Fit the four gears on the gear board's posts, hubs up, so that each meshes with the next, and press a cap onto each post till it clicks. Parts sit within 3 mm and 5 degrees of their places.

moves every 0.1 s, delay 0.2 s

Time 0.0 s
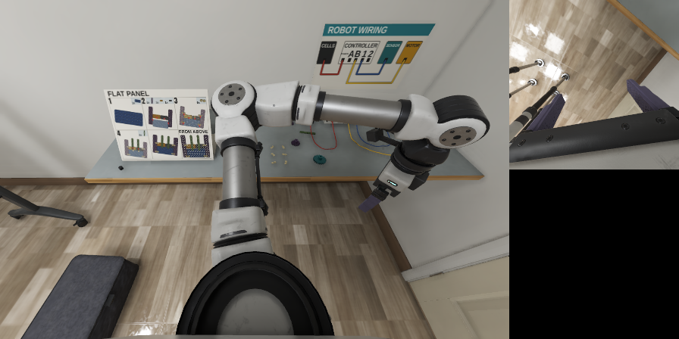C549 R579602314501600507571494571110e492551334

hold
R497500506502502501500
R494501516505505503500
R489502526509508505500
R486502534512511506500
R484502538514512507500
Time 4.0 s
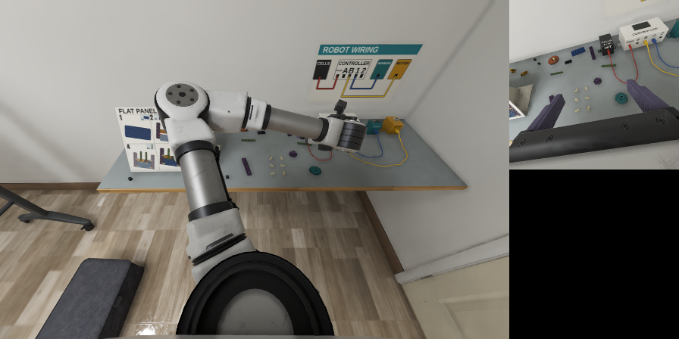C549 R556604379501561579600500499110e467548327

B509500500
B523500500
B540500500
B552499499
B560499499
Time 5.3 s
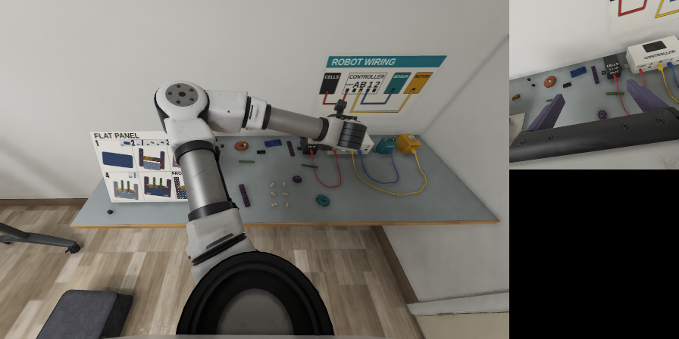C550 R556604379501562579600500499110e467548327

hold
hold
hold
hold
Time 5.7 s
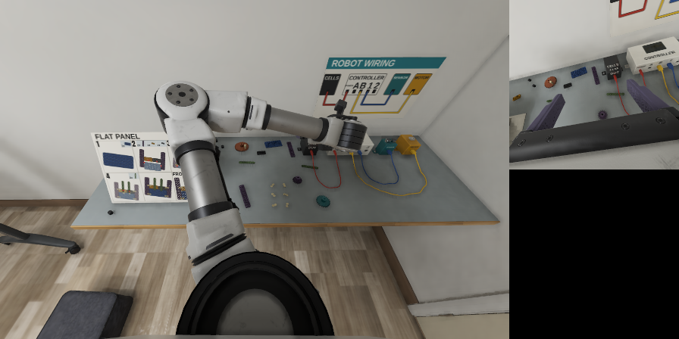C549 R556604379501561579600500499110e467548327

hold
hold
R491506508499498500460
R481513515499496500460
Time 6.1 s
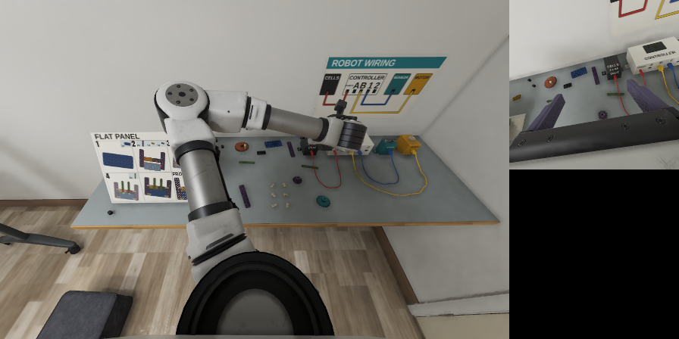C549 R556604379501561579600500499110e467548327

R470520524499494500460
R464523528498493499500
R461525531498493499500
R461526531498492499460
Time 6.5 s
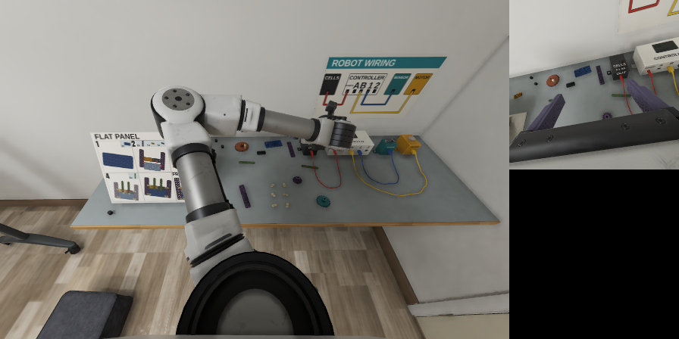C549 R550609384497562578600500504110e464551327

R462526531498492500460e488513497
R461526530498492500472e489512497
R461525530498492500500e491513498
R461525531498492499500
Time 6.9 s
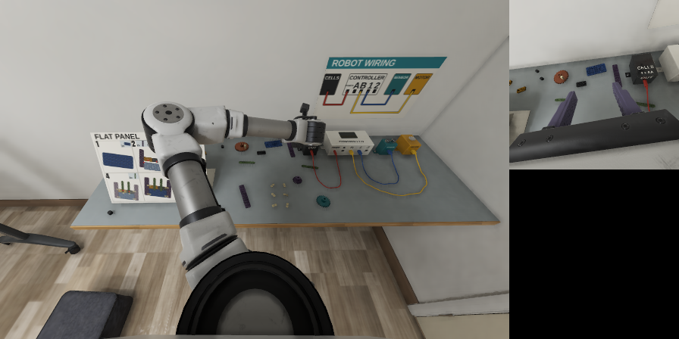C549 R535619397489565575599499515056e457557325

R462526531498492499500
R462525530498493499500
R462526530498493500500
R461525530498492500500
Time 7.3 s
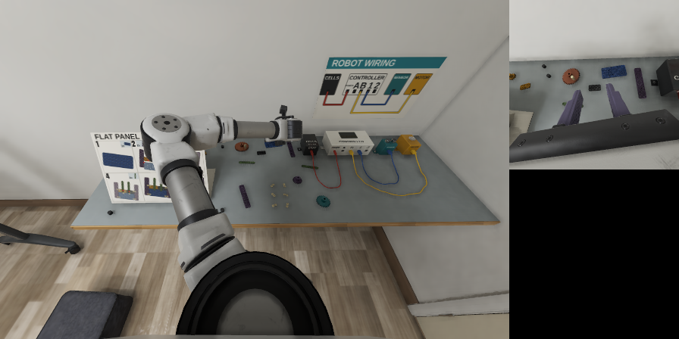C549 R519630410481567572597499526042e454564325

R462526530498492500500
R462525530498492499500e505515504
R463524530498493499500
R465524528498493499500
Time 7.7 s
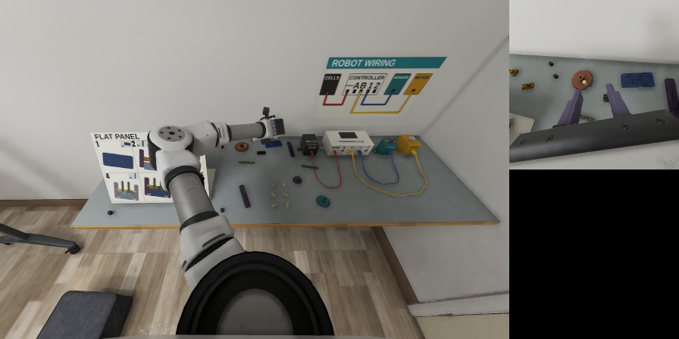C549 R503640422474570567593500536042e454571325

R472524523499494500500
R481524518500496500500
R490522512500499500500
R495520508
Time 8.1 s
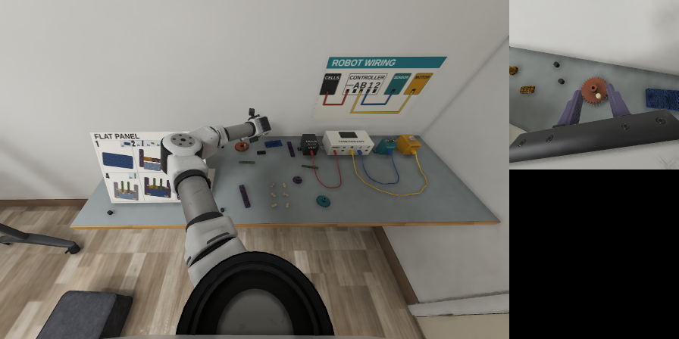C549 R489650434468572562589500546042e457578328

R499513504
hold
hold
hold
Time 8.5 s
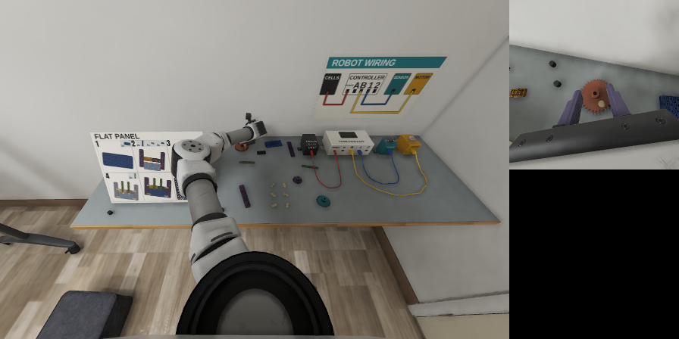C549 R487658437468572561589500546042e460584329

hold
R496513504
R493525508500500500460
R493528507500500500460
R497518504500500500460
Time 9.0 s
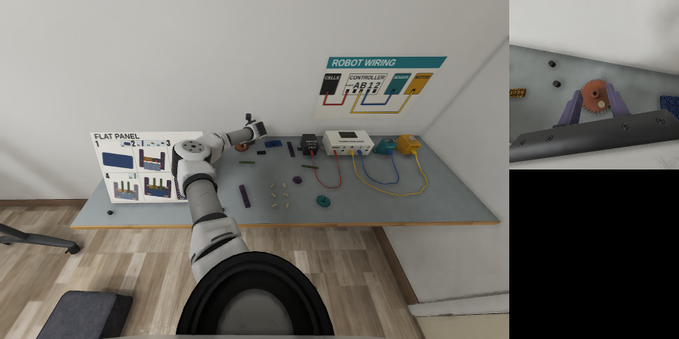C549 R486659438468572562589500546042e461585329

R498508501500500500460
hold
hold
hold
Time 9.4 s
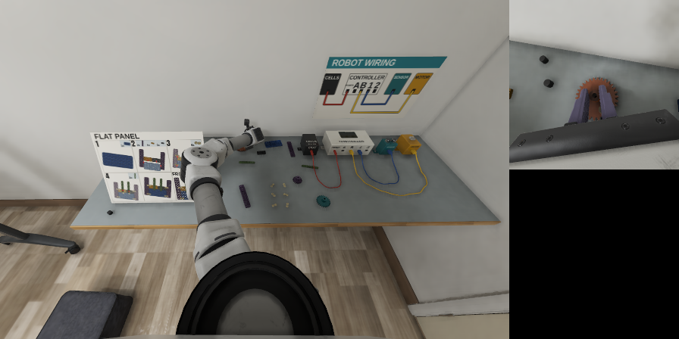C549 R484668440468572561589500546017e464590330

hold
R500487500
R500471499
R499454495500501500500
R499449488500503500500
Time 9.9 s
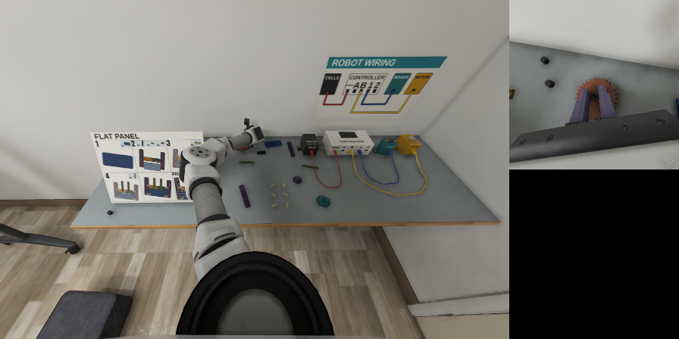C549 R484665440468572561589500546017e463590330

R498449478500506500500
R497453469500509500500e463458476
R496455464500510500500e462460471
R496455463499510500500e466462469
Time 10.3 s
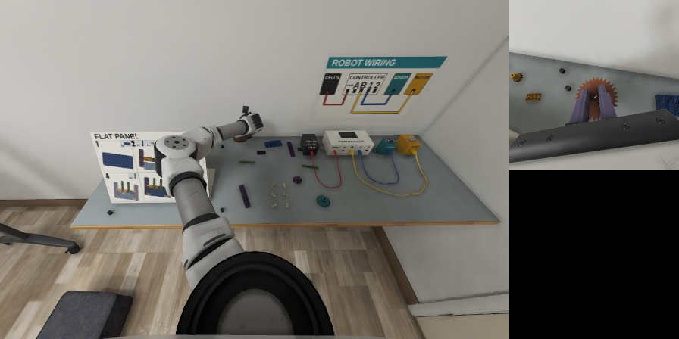C549 R484645434471572564591500541017e454578326

R496456463499510500500e469466467
R496455464499510500500e473464465
R497455464499510500500
R497455463499510500500
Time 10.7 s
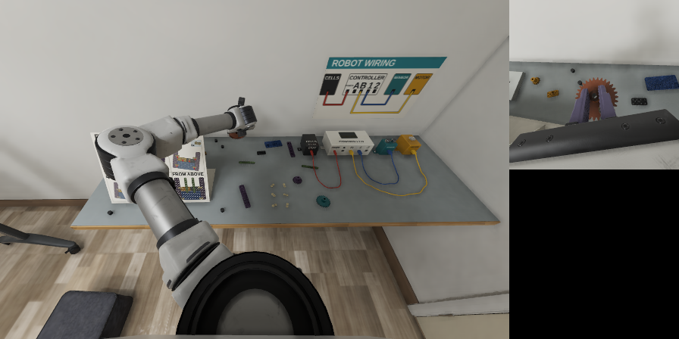C549 R482627419480572567596500528017e439562313

R497456463500510500500e476478458
R497456463500511500500e476488458
R497456464499510499500e476498459
R497458466499510499500e480502463
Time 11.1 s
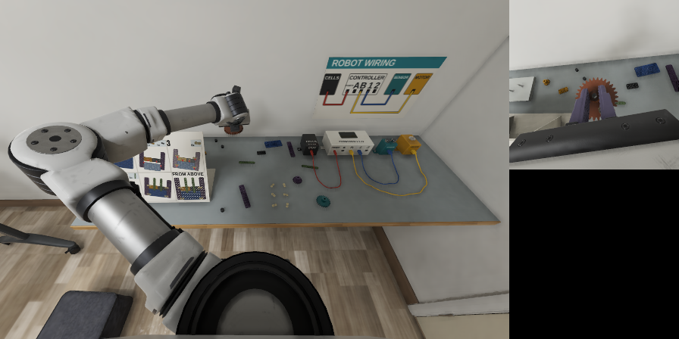C549 R481609404490572569599500514017e430550298

R498466473500508500500e486500470
R499476480500506500500
R499487490
R499495496
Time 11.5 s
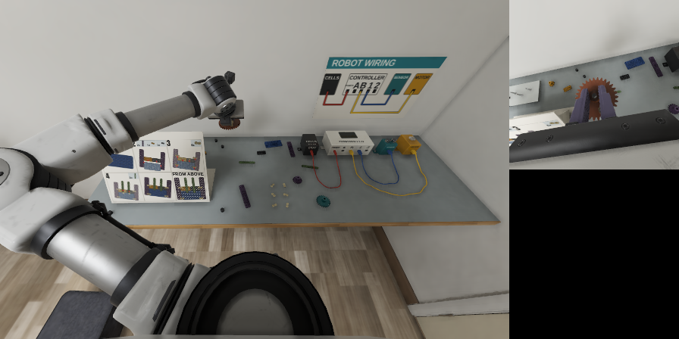C549 R479593392498572570600500502017e422549283

R500499500
hold
hold
B500501500
B501504500
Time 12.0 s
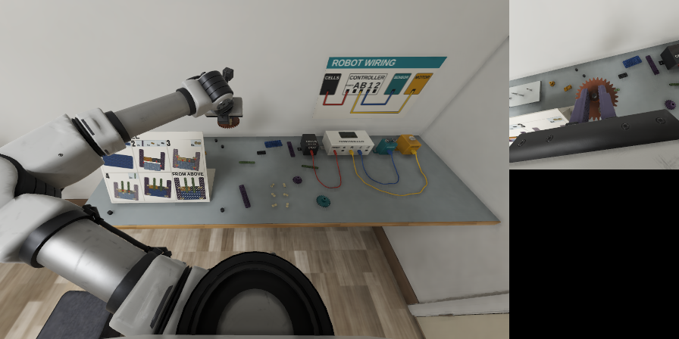C549 R479591390500572569600500501017e421548280

B504508500
B506513500
B509517500
B511521501
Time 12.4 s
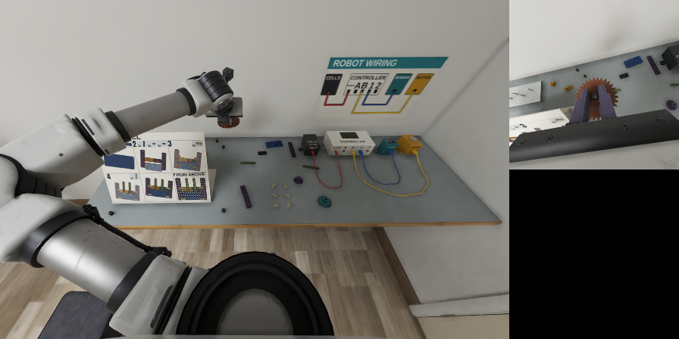C549 R479591390499572569600500501017e421548280

B513525501
B514529501
B515532500
B517535500
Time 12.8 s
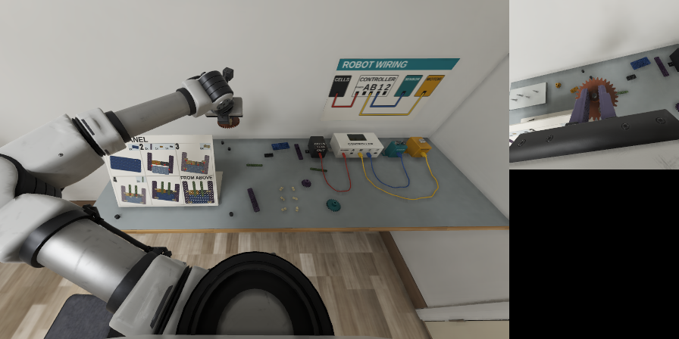C549 R479591390499572569600500501017e422548279

B519538500
B520541501
B521544501
B522545501
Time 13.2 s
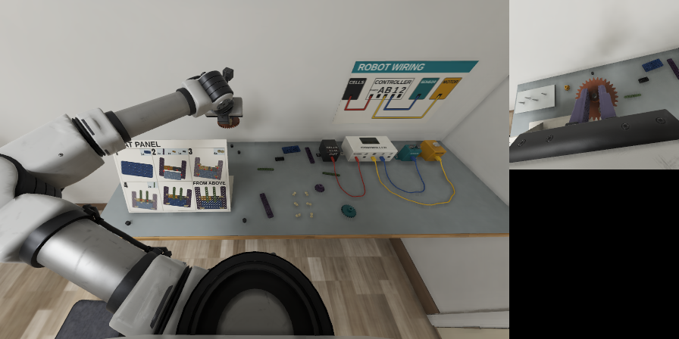C549 R479591390500572569600500501017e423548279

B523546501
B523547501
B523548501
B523548501
